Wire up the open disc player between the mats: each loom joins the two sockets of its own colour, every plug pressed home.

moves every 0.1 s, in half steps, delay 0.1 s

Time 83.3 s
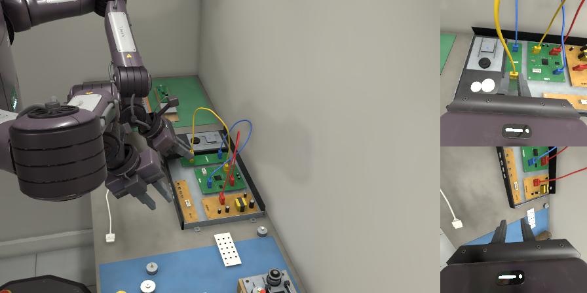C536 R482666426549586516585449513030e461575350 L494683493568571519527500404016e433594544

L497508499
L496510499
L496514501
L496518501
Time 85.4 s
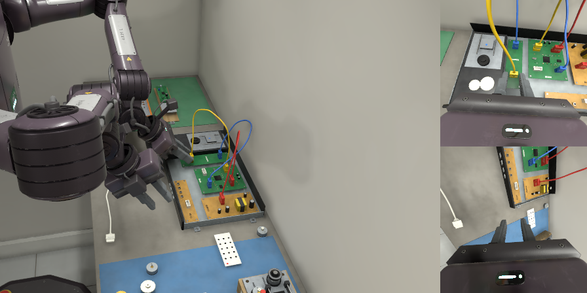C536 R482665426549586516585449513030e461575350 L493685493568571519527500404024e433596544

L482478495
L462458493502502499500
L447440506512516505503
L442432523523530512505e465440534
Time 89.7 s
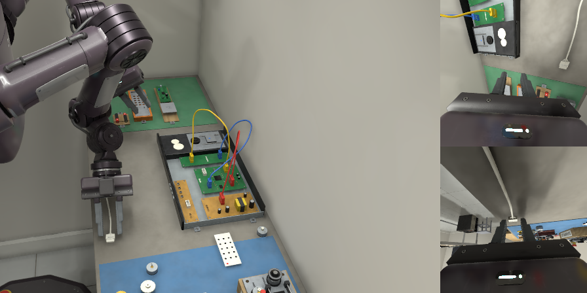C536 R453689422515572432598499520030e462576434 L458665520548586514414550488030e390580571

hold
hold
R499502498502500499470
hold
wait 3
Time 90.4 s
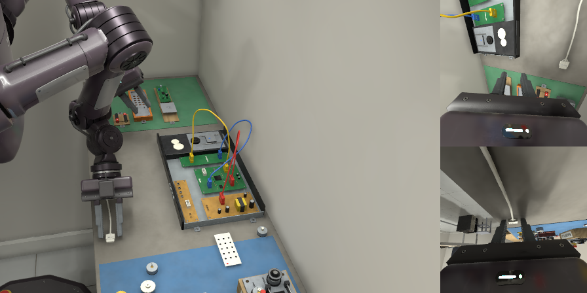C536 R453690422515572432598499520030e462577434 L458665520548586514414550488030e390580571

hold
hold
hold
R501502497
hold
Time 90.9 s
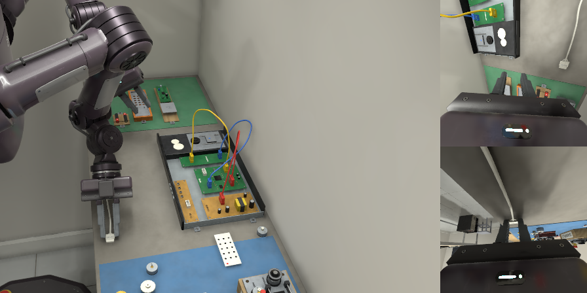C536 R453690422515572432598499520018e462577434 L458665520548586514414550488030e391580571

hold
R501488497502500499500
R501476497507500502500 L496502495503500503500
R499480498525500505500 L479514488515496514500e575484472
R498490501542500508500 L464528478527492527500
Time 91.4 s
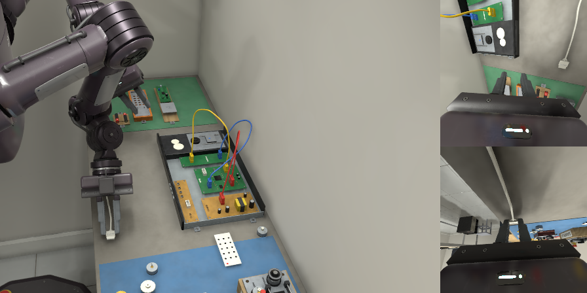C536 R453687422514575436598499520018e463574432 L457666520546587516413548488030e392579570

R498494501550500511500 L459534471534492533500e658466397
R499492503552498511500 L460532473536492533500e644464371
R497490505552498511500e522486346 L457530476536490533500e619470359
R494488508549500510500e519516328 L453530479536490533500e600482351
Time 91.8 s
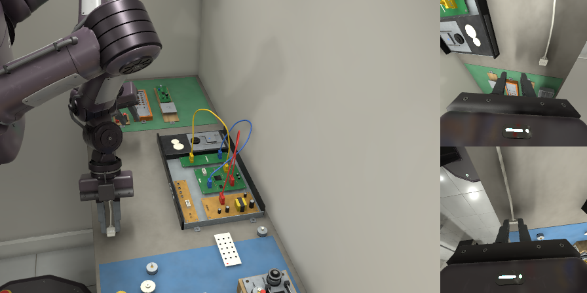C536 R454685423508594468598499521018e469564407 L449674515523589540404528493030e423572550

R496490508540500508500e506534347 L453530477536490533500e578498349
R497494505529500505500e497538384 L457528478533492531500e557512356
R497496503518500503500e495532424 L465522482527494525500e536514384
R499496503509500501500 L473516488519496519500e520512412
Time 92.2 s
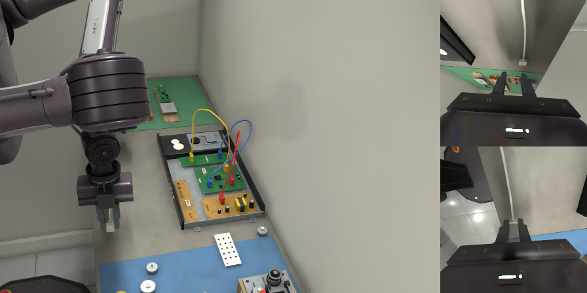C536 R453684424503600495598498520018e470569374 L440680510500578563401507490030e440571517

Re499514477 L481510493512496511500e509506443
L489506499506498506500e503504463
R496500501500500500500 L496502499e500502481
hold
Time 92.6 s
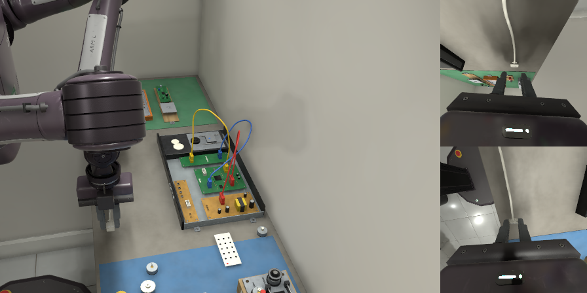C536 R453683424502600497598498520018e470572368 L436682509492572569401500488030e443572503

hold
hold
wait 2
R499498503 L497500503
R497498505 L495500506
